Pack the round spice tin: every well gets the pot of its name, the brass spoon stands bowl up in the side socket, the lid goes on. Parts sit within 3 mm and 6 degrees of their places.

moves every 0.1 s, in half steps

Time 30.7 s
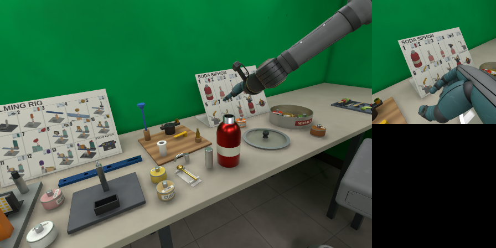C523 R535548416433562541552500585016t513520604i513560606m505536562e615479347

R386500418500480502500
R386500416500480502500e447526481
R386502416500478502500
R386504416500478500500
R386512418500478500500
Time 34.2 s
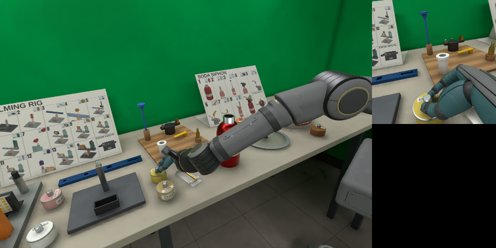C523 R468591374422562507510500600005t513525605i513550606m505537562e574529342

Rt500502500i500496499
Rt501506498i501493497m500500498
R500484500500502500500t501511496i502489495m500500497
R502454500500504500500
R504418504500508502500t501512496i502489496m500500497
R511388511502514502500t501512497
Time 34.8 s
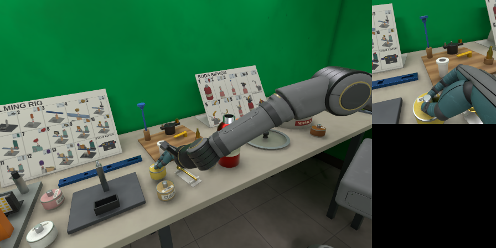C523 R468585374422562509512500599004t513526604i513548605m505537559e575526342

R521374519500520500500m500500497
R534370532500522500500
R550380547500522500500
R563392561500522500500t502511497m500500498e540418510
R574410574500524500500e546422510
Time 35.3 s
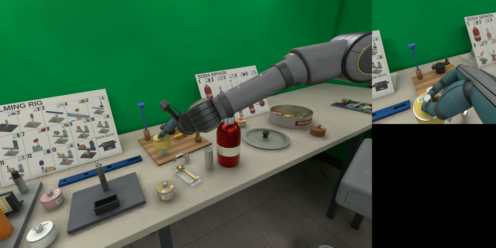C523 R474562380423561519524500597004t512526604i514549605m505537557e581510344

R584426585500524500500
R591444593500524500500m500500498
R595458597500524500500
R597472597500522500500
R599482599500522500500m500501498
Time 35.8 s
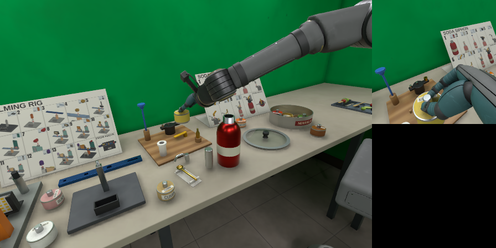C523 R492549398427561532540500592004t513526604i514549605m505537554e591496347

R599490599500522498500
R601496600500524498500
R603498598500524500500
R605498596500524500500
R607498592500524500500
